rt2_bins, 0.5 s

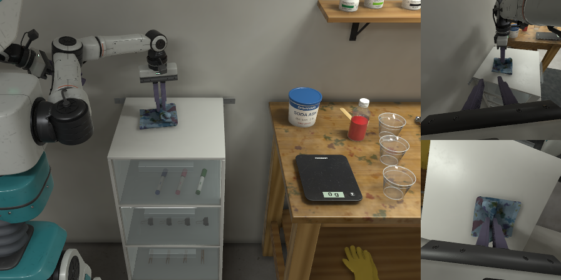R 532 -394 264, 0 -1 -100, -17 99 -1, 9. L 492 -130 404, 37 -73 -57, -89 -46 1, 40. Camera -826 -576 1095, 81 0 -58, 0 -100 0

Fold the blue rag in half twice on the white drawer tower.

0 127 131 121 129 129 128 158 128 128 128 128 128 128 175
